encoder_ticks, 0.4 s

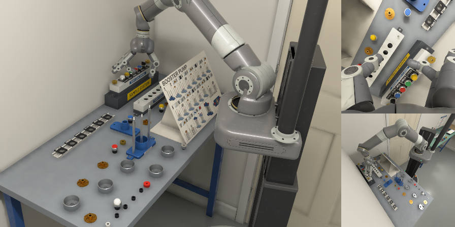R joints 29 50 -21 75 3 77 -90, 559 -393 1045, 0 17 -99, 98 22 4, 60, tips 0 -52 176, 30 120 161, 0 31 160, -30 125 157. Torso joints 892. Base. Camera 139 1292 1903, 13 -84 -53, -98 -19 6
2377,2619,1814,2906,2088,2924,1023,60,0,-52,176,30,120,161,0,31,160,-30,125,157,892,0,0,2048

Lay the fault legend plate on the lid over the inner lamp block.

2348,2637,1849,2902,2063,2893,961,38,0,-32,158,30,124,157,0,28,160,-30,125,157,892,0,0,2048
